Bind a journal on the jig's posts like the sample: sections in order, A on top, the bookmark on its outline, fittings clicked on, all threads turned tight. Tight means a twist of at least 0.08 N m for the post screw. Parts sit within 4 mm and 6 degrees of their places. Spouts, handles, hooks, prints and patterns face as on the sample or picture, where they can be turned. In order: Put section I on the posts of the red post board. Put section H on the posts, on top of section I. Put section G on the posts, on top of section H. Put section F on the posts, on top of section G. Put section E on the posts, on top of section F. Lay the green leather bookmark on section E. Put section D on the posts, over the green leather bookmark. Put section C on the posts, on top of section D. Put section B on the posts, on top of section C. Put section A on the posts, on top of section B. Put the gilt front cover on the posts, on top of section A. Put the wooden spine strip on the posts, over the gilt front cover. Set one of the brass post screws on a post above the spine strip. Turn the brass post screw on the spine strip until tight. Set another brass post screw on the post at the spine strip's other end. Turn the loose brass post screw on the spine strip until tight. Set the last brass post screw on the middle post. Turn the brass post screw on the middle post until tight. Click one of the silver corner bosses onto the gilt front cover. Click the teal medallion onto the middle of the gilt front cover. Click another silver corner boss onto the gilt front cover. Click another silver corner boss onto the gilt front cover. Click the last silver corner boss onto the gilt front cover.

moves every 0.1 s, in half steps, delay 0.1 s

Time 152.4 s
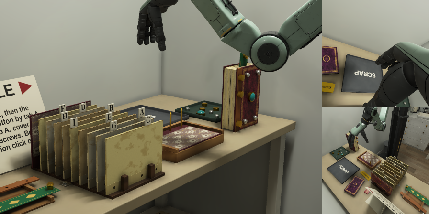C515 R494556649500600500456500590115t519487648i527625649m505626650r484626645e574555604

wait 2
Ri501500500m501500500r500488501
Ri502500500m502500500r500451492
Ri503500500m502500500r502430465
Rm502500500r503440438
Rr504472445
hold
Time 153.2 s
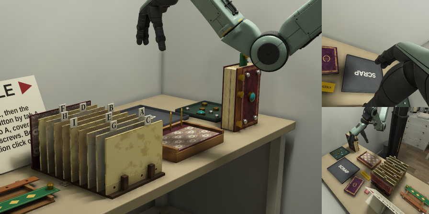C515 R494556649500600500456500590115t519487647i530625649m507626650r485554611e574555604

Rr500500491
Ri500499500r500500497
R506500489500496500500t500504501i500494501m500496500
R511502471501488502500t500507501i500491501m500493500
R519502447503478505500t500510501i500489500m500490500
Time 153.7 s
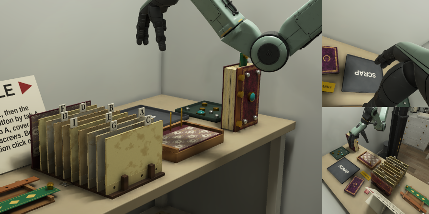C515 R495557647500600500454500589114t520489648i530621650m508624650r487549580e575557603

R529502425503470507500t500510500i500489500m500489500
R536504411503464505500t500510500i500490500m500489500
R537506404501462506500t500510500i500490500m500489500
R536506402501460506500t500511500i500489500m500489500
R536506402501460506500t500511500i500489500m500489500
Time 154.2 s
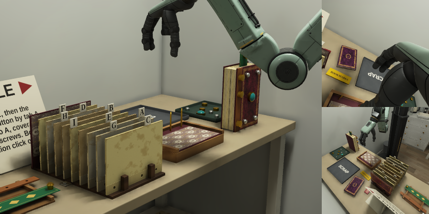C515 R502557627494600502432494573084t520504649i530605650m508608650r487548580e585566595

R536506402501460506500t500511500i501489500m500489500
R538506401502458508500t500510500i500489500m500489500
R538506401502458508500t500510500i500489500m500489500
R537506404501460506500t500509500i500489500m500489500
R537506404501460506500t500509500i500489500m500489500
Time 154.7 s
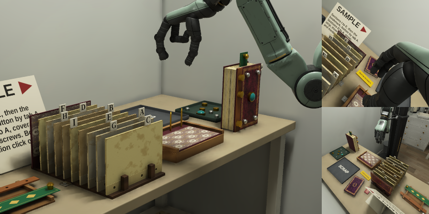C515 R511559600485599501410486541050t520520649i530588650m508591650r487548580e600575587

R536506402501460506500t500510500i500489500m500489500
R536506402501460506500t500510500i500494500m500489500
R536508402501458506500t500511500i500494500m500495500
R536506402502458508500t500510500i500496500m500495500
R536506402502460508500t500503499i500496499m500497499
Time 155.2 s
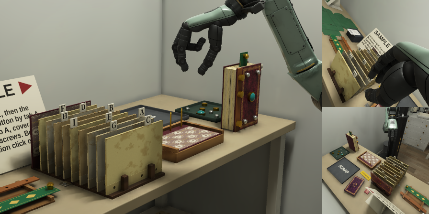C515 R521561573479598497402479504021t520534649i531574650m508575650r487548580e613580581

R535506404501460506500t501512496i499491497m500490497r500500497
R533506410501462506500t500502500i500499500m500498500r499500500
R527504426500468504500t500505499i500498500m500499500r499500500
R519504447499478503500t501511497i499496499m500497498r500500498
R510502469499486503500t499498501i500502501m500501501r500500501
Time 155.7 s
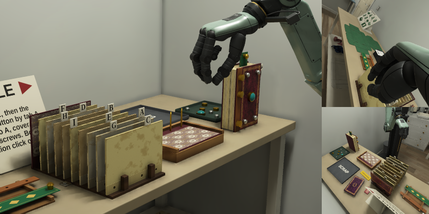C515 R530562549475596492408473470006t520544648i530568649m508569649r486548579e622583578

Rt499495502
R501500497i501505501r500500502
hold
hold
B500500498
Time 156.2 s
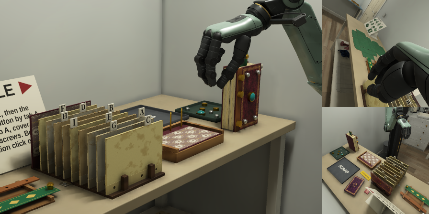C515 R532562545474596490411472465009t519542649i531570650m508570650r486548580e624583578

B500500493
B500500486
B500500480
R499500503 B500500474
B500500467
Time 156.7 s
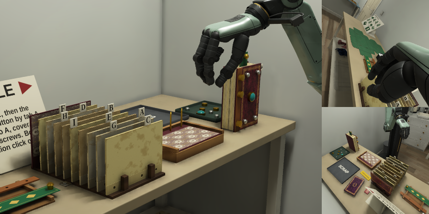C515 R531562550474596491409472469009t519542649i531570650m508570650r486548580e624583580

B500500461
B500500456
B500500451
B500500447
R501500502 B500500443
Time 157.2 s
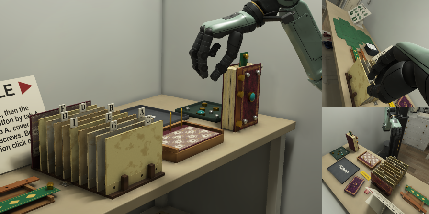C515 R530562568473596495406472483009t519542649i531570650m508570650r486548580e627583583

B500500440
B500500437
B500500435
B500500433
B500500432
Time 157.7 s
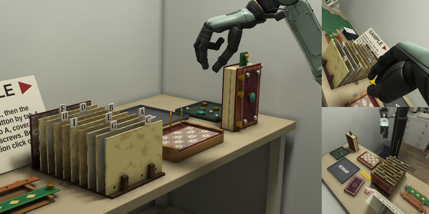C515 R534562597472596501404472505009t519542649i531570650m508570650r486548580e632583589

B500500432
B500500433
B500500433
B500500435
B500500438
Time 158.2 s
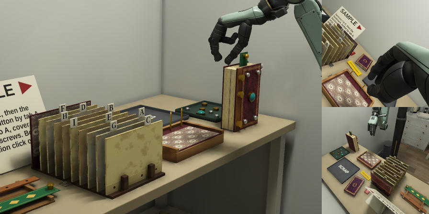C515 R546562626473596508409472530009t519542649i531570650m508570650r486548580e639583593

B500500441
B500500445
B500500449
B500500454
B500500458
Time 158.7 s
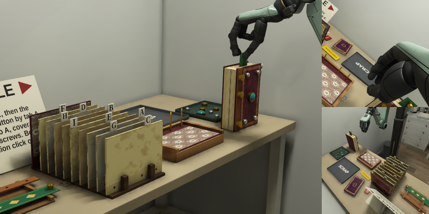C515 R562562647476596514417472549009t519542649i531570650m508570650r486548580e645583595

B500500464
B500500470
R498500498 B500500477
B500500483
B500500489
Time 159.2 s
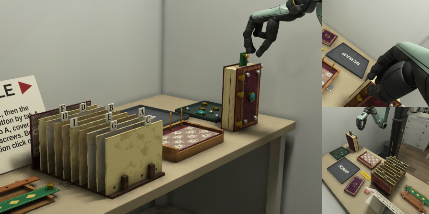C515 R574562658478596517425472560009t519542649i531570650m508570650r486548580e649583596

hold
B496500500
B488500501
B480500501
B472500500
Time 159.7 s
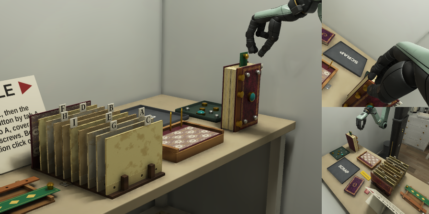C515 R575562658478596517426472561009t519542649i531570650m508570650r486548580e648583594

B465500500
B458500500
B453500500
B448500500
B444500501
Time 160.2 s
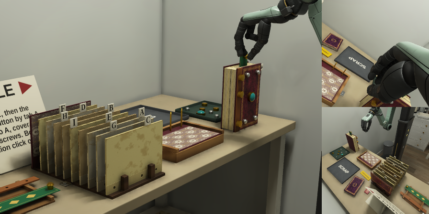C515 R563562641478596517426472561009t519542649i531570650m508570650r486548580e637583577

B441500501
B439500500
B438500500
B439500500
B441500500
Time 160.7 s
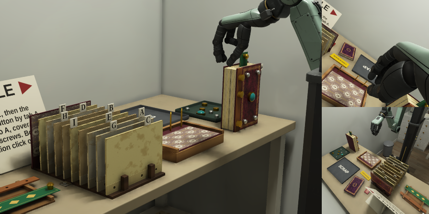C515 R542562611478596518426472561009t519542649i531570650m508570650r486548580e614583544

B443500500
B447500500
B452500501
B458500501
B464500500
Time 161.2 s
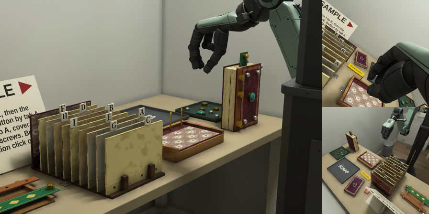C515 R526562589478596518426472561009t519542649i531570650m508570650r486548580e601583525

B471500500
B479500500
B487500500
hold
B499500504
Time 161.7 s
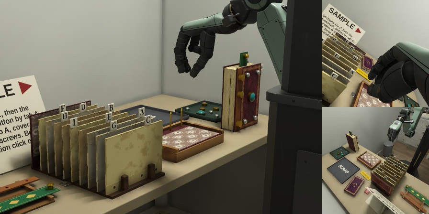C515 R518562576479596518426472561009t519542649i531570650m508570650r486548580e593583513

B500500512
B500500521
B500500529
R496500498 B500500536
B500500543
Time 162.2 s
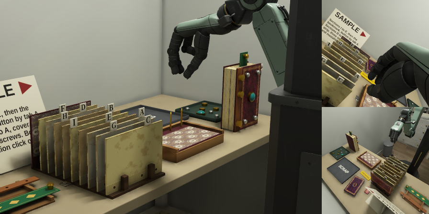C515 R513562572477596516422472556009t519542649i531570650m508570650r486548580e591583513

B500500549
B500500554
B500500558
B500500561
R501498498 B500500564
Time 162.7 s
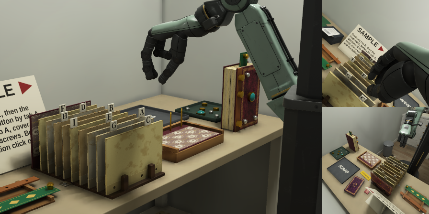C515 R497562555475596512413472540009t519542649i531570650m508570650r486548580e585583512

B500500565
R500500500 B500500565
B500500565
B500500563
B500500560
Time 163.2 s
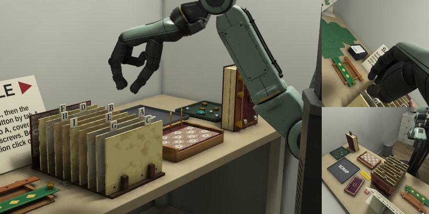C515 R481562525473596504405472515009t519542649i531570650m508570650r486548580e577583507

B500500555
B500500550
B500500545
B500500538
B500500531
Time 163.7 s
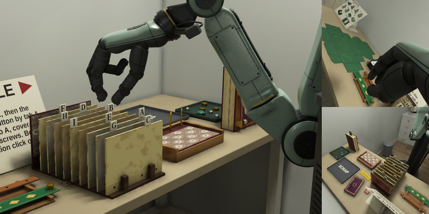C515 R475562502472596499404472496009t519542649i531570650m508570650r486548580e572583504

B500500523
R501500501 B500500515
R501500504 B500500507
hold
hold
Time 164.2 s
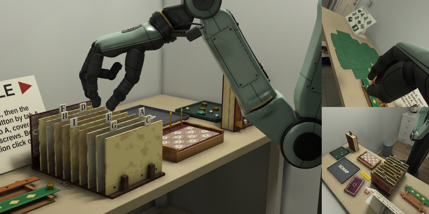C515 R474562495472596497404472490009t519542649i531570650m508570650r486548580e571583503

hold
R500502500
R500514500e500514500
R500530500e500532500
R500540500e500540500
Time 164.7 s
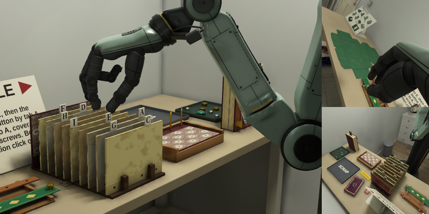C515 R474565495472596497404472490009t519542649i531570650m508570650r486548580e572584503

R500538500e497540500
R500526500e497530500
hold
hold
R502500499
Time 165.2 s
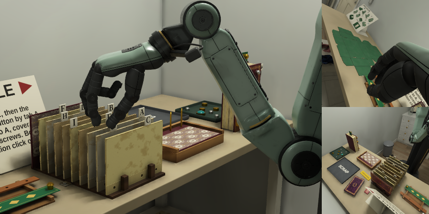C515 R474571495472596497404472490009t519542649i531570650m508570650r486548580e571592503

hold
hold
R504502517500504497500
R510502542500510494500
R515504566499518490500
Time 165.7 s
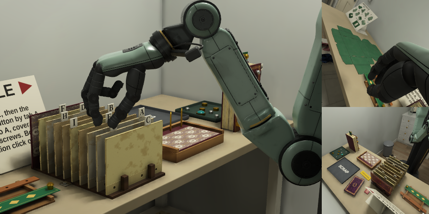C515 R475572500474597498404474494009t519542649i531570650m508570650r486548580e571592503

R522506584498522486500
R524506595500524484500
R525506600501526486500
R528504600500526487500
R529502602501524489500
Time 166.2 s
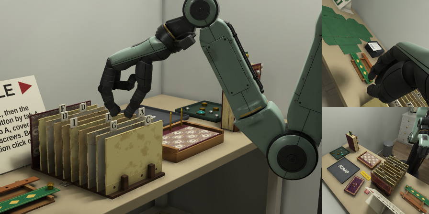C515 R481573522485599501402485514009t519542649i531570650m508570650r486548580e568591508

R529500602501524492500
R530500600500524494500
R534500598503524497500
R536500598504526502500
R538502599507528508500
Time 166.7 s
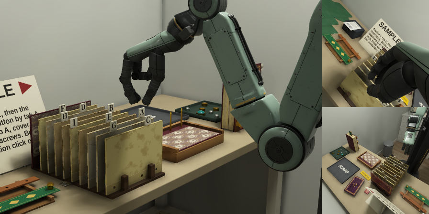C515 R491573553490599503408489538009t519542649i531570650m508570650r486548580e568590517

R538504597510528512500
R538504591512528514500
R537504584510528515500
R527504566509522513500
R519504544508514509500
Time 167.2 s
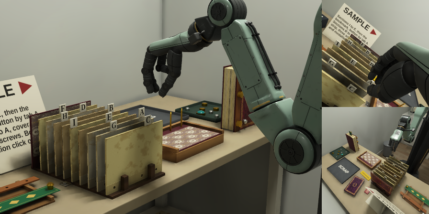C515 R500574575480597513421476557009t519542649i531570650m508570650r486548580e576592516

R508502522505508503500
hold
hold
hold
R485502497
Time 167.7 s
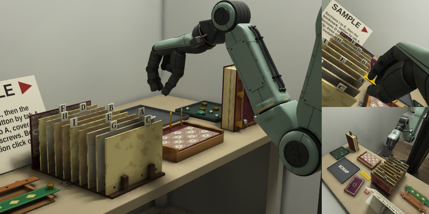C515 R501575579479596517425473560009t519542649i531570650m508570650r486548580e578592515

R464504494499500498500
R438506492496500495500
R421510491495500494500
R410510487495500494500
R406510486495500494500
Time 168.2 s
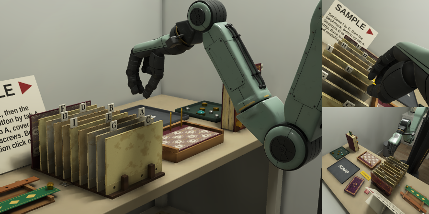C515 R484577577483598514424478561009t519542649i531570650m508570650r486548580e567590519

R405510487495500494500
R406510488495500494500
R413516490496500495500
R426522490497500497500
R455528494
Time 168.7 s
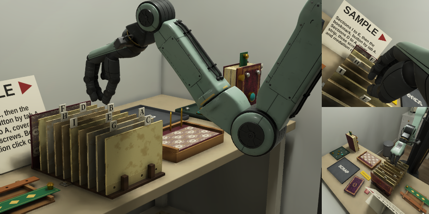C515 R462580574489599509423486562009t519542649i531570650m508570650r486548580e553584523

R483528499498500501500
R500520500
hold
hold
R500500500
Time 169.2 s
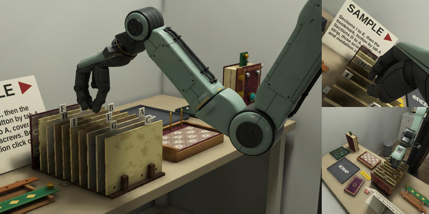C515 R458585573489599508423486562009t519542649i531570650m508570650r486548580e552584522

R500502500
R499514498
R497530497
R496538498502500499500
R499538498
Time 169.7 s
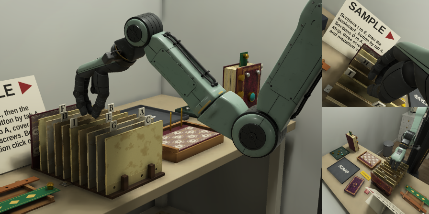C515 R457590573489599508423486562009t519542649i531570650m508570650r486548580e553585521

R500532500
R502528499
R502514499
R500504500
Rm500501500
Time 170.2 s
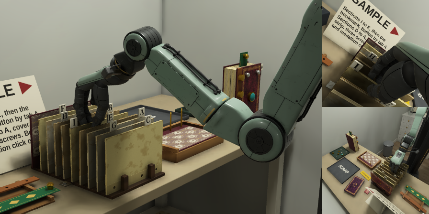C515 R457596573489599509423486562009t519542649i531570650m508570650r486548580e556586519

hold
Rt500502500i500499500m500498500
Rt500505500i500496500m500495500
hold
Rt500505500i500495500m500495500
Rt500499500i500495500m500500499
Rt500505498i499498499m500498498
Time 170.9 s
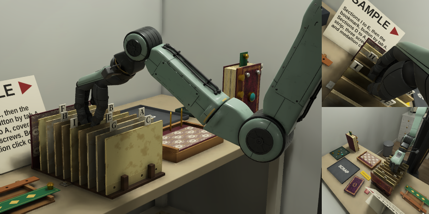C515 R457596573489599509423486562002t519545649i531567650m508566651r486548580e556586519

Rt502515495i498495498m500494497r500500498
Rt503524491i498492496m499490496r500500496
Rt503526490i498489495m499488495
Ri498488495m499488494r500500496
R500496500t503524490r500500497
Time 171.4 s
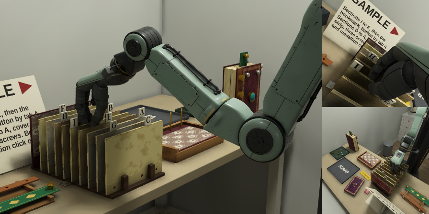C515 R457597573490599509423486562000t519547648i531566650m508566650r486549576e556586519

R500482500r500500497
R498462501499500498500r500501497
R500446506497500497500
R505436512497500497500r500501497
R518426527
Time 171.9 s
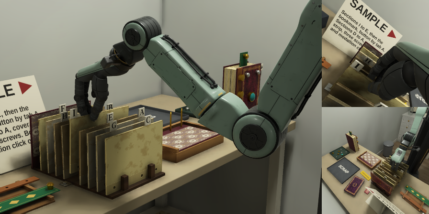C515 R457588573491599508423488562000t520547648i531566650m508566650r486549571e551583523

R534422542r500501497
R548436559500500500500
R558452571
R562472579r500501499
R565490582500500500500
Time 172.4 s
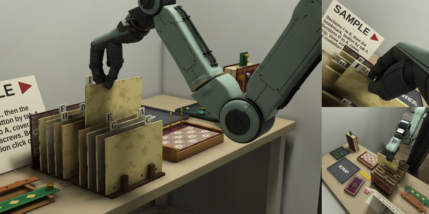C515 R469571588491599508423488562000t520547648i531566650m508566650r486551568e549579534

R567496582
R569496583
R567496585
R566496580503502500500
R566498562509502508500
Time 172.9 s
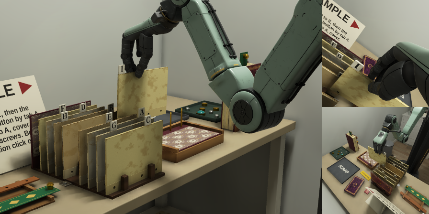C515 R486570609490599507423488562000t520547648i531566650m508566650r486551567e556578544

R565500542514500517500
R556502516520500523500
R543504495522500526500
R538508486523500527500
R536512487523500527500
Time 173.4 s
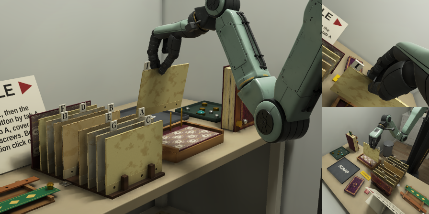C515 R501570619475594521427467559000t520547648i531566650m508566650r486551567e571585538

R535516489522500529500
R535518489522500529500
R535522489523500527500
R533524490523500527500
R528526492521500527500
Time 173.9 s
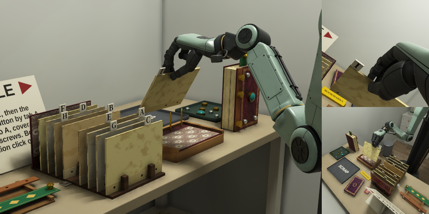C515 R511574616449576541441435547000t520547648i531566650m508566650r486551567e588594510

R526528494519500526500
R523526496520500523500
R520524499517500520500
R517522498516500518500
R514522498514500517500
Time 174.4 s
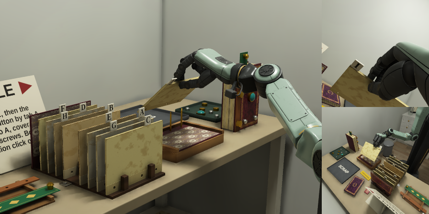C515 R516579616436556552456417535000t520547648i531566650m508566650r486551567e592594499

R514522498513500518500
R513522500513500518500
R513524500514500517500
R514524501516500518500
R513526502516500518500
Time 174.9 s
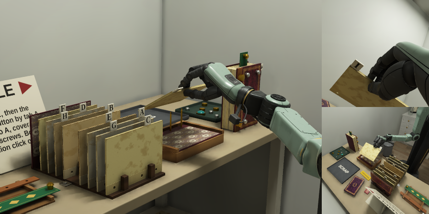C515 R520585616428538558471407524000t520547648i531566650m508566650r486551567e592594495

R511530504517500520500
R512534505520498523500
R513536510518500521500
R509538513513500515500
R505530512508500509500
